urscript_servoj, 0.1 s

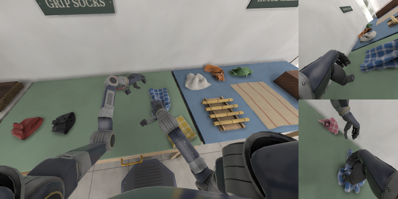R joints -64 -7 34 119 -20 -63 27, 447 -78 853, 32 3 -95, 94 9 32, 37, tips 15 21 124, 21 73 125, 4 72 126, -13 73 122, -28 75 109. L joints -8 41 2 62 51 -61 -59, 648 -18 894, 28 -40 -88, -49 73 -48, 37, tips 15 -21 124, 21 -72 125, 4 -73 125, -12 -73 121, -28 -75 110. Torso joints 554. Base. Camera 108 -9 1408, 61 -7 -79, -12 -99 0
servoj([-1.1180, -0.1242, 0.5927, 2.0750, -0.3500, -1.0915, 0.4772]) # right
rq_move(157) # right
set_thumb([0.015, 0.021, 0.124]) # right
set_index([0.021, 0.073, 0.125]) # right
set_middle([0.004, 0.072, 0.126]) # right
set_ring([-0.013, 0.073, 0.122]) # right
set_little([-0.028, 0.075, 0.109]) # right
servoj([-0.1392, 0.7145, 0.0416, 1.0841, 0.8957, -1.0691, -1.0263]) # left
rq_move(156) # left
set_thumb([0.015, -0.021, 0.124]) # left
set_index([0.021, -0.072, 0.125]) # left
set_middle([0.004, -0.073, 0.125]) # left
set_ring([-0.012, -0.073, 0.121]) # left
set_little([-0.028, -0.075, 0.110]) # left
set_torso([0.554])
set_base([0.000, 0.000, 0.0000])

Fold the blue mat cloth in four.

servoj([-1.1532, -0.1671, 0.5994, 2.0686, -0.3904, -1.0318, 0.5454]) # right
set_thumb([0.015, 0.020, 0.124]) # right
set_index([0.021, 0.072, 0.125]) # right
set_little([-0.027, 0.075, 0.109]) # right
servoj([-0.1741, 0.7801, 0.0266, 0.9393, 0.9180, -1.0394, -1.0866]) # left
rq_move(155) # left
set_little([-0.027, -0.075, 0.110]) # left
